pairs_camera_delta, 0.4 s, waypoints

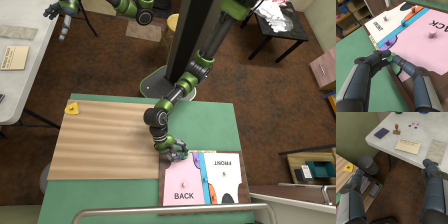R -497 -379 679, -74 60 30, -56 -80 24, 126, tips 0 -75 146, 12 74 147, -12 74 147. L 68 196 712, 70 52 49, -58 82 -4, 5, tips 0 10 144, 12 -11 146, -12 -12 146. Base. Camera 766, 15 -38 -91

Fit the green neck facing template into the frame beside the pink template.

R: position x=+0 y=+0 z=+0 | L: position x=-1 y=+1 z=+4 rotation rx=+0.0 ry=+0.0 rz=+0.1 grip=-5 thumb thumb_x=+0 thumb_y=-5 thumb_z=-2 index index_x=+0 index_y=+5 index_z=-2 middle middle_x=+0 middle_y=+6 middle_z=-2 | base forward=+0 left=+0 turn_left=+0.0
